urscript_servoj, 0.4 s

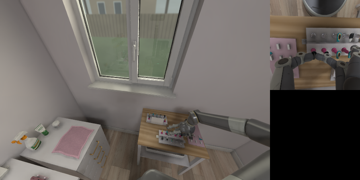R joints 54 56 55 114 -75 54 -75, 537 -66 67, -1 7 -100, -13 99 7, 4, tips 0 -17 157, 30 116 164, 0 10 161, -30 116 164. Torso joints 768. Base. Camera 21 187 890, 74 28 -62, 35 -94 0
servoj([0.9439, 0.9766, 0.9582, 1.9939, -1.3080, 0.9461, -1.3133])
rq_move(248)
set_thumb([0.000, -0.017, 0.157])
set_index([0.030, 0.116, 0.164])
set_middle([0.000, 0.010, 0.161])
set_ring([-0.030, 0.116, 0.164])
set_torso([0.768])
set_base([0.000, 0.000, 0.0000])

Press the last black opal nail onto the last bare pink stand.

servoj([0.9502, 0.9690, 0.9652, 1.9954, -1.2973, 0.9522, -1.3217])
rq_move(255)
set_thumb([0.000, -0.015, 0.156])
set_index([0.030, 0.115, 0.165])
set_middle([0.000, 0.005, 0.157])
set_ring([-0.030, 0.114, 0.166])
set_base([0.000, 0.000, -0.0004])
